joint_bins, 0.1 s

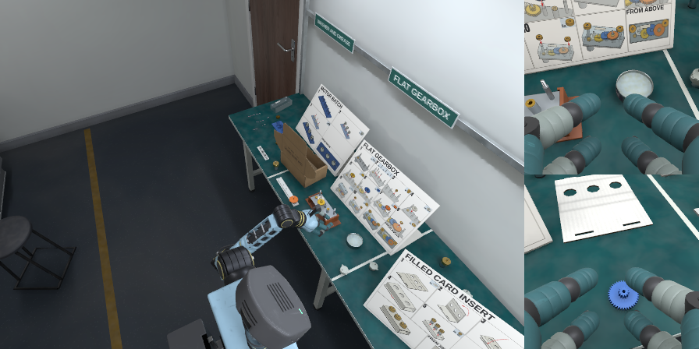R joints -39 40 27 134 20 -52 125, 440 -430 86, 79 -22 -58, -27 -96 -1, 19, tips 19 -17 131, 19 18 132, -19 17 131, -19 -17 131. L joints -10 27 22 136 41 -76 87, 479 327 156, 79 -14 -60, -18 -98 0, 16, tips 19 16 131, 19 -16 131, -19 -16 131, -19 16 131. Torso joints 662. Base. Camera 9 -185 1259, 24 60 -76, 90 -42 -4

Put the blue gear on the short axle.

128 128 128 128 128 128 128 42 128 128 128 128 128 128 128 128 128 128 128 128 128 128 128 128 128 128 128 35 128 128 128 128 128 128 128 128 128 128 128 128 128 128 128 128
